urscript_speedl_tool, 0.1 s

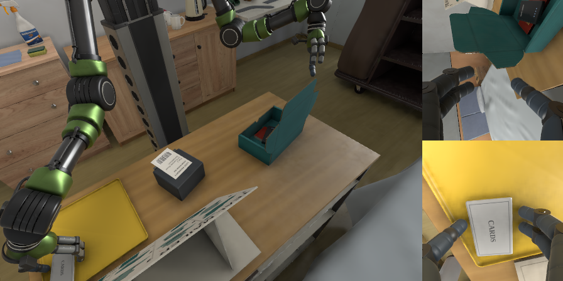R -437 589 162, 0 100 0, 92 0 38, 67, tips 0 -43 145, 12 41 147, -12 42 147. L 335 395 716, -20 38 -90, 15 92 36, 48, tips 0 33 146, 12 -32 147, -12 -32 146. Base. Camera 1430, -6 72 69, 100 8 0

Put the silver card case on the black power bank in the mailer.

speedl(in_tool([0.000, 0.000, 0.000, 0.00, 0.00, 0.00]), a=5) # right
rq_move(121) # right
set_thumb([0.000, 0.026, 0.000]) # right
set_index([0.000, -0.027, 0.000]) # right
set_middle([0.000, -0.027, 0.000]) # right
speedl(in_tool([0.000, 0.000, 0.000, 0.00, 0.00, 0.00]), a=5) # left
rq_move(158) # left
set_thumb([0.000, 0.000, 0.000]) # left
set_index([0.000, 0.000, 0.000]) # left
set_middle([0.000, 0.000, 0.000]) # left
set_base([0.000, 0.000, 0.00])
